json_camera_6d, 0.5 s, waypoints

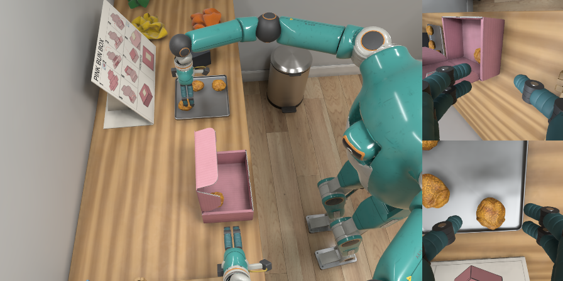R -81 -172 1342, 6 54 84, 4 84 -54, 72, tips 0 -45 145, 12 44 147, -12 43 146. L 57 273 959, 0 -21 98, 8 97 21, 50, tips 0 34 146, 12 -33 147, -12 -33 147. Base. Camera 1115, -5 -54 -84
{"right": {"position": [-0.081, -0.172, 1.342], "rotation": [0.997, -0.064, -0.031, 0.037, 0.839, -0.543], "gripper": 0.072, "thumb": [0.000, -0.045, 0.145], "index": [0.012, 0.044, 0.147], "middle": [-0.012, 0.043, 0.146]}, "left": {"position": [0.057, 0.273, 0.959], "rotation": [0.997, -0.078, -0.019, 0.080, 0.974, 0.211], "gripper": 0.050, "thumb": [0.000, 0.034, 0.146], "index": [0.012, -0.033, 0.147], "middle": [-0.012, -0.033, 0.147]}, "base": [0.000, 0.000, 0.000]}

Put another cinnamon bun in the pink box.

{"right": {"position": [-0.085, -0.174, 1.345], "rotation": [0.998, -0.063, -0.029, 0.038, 0.844, -0.535], "gripper": 0.072, "thumb": [0.000, -0.045, 0.145], "index": [0.012, 0.044, 0.147], "middle": [-0.012, 0.044, 0.146]}, "left": {"position": [0.057, 0.273, 0.959], "rotation": [0.997, -0.078, -0.019, 0.080, 0.974, 0.212], "gripper": 0.050, "thumb": [0.000, 0.034, 0.146], "index": [0.012, -0.033, 0.147], "middle": [-0.012, -0.033, 0.147]}, "base": [0.000, 0.000, 0.000]}
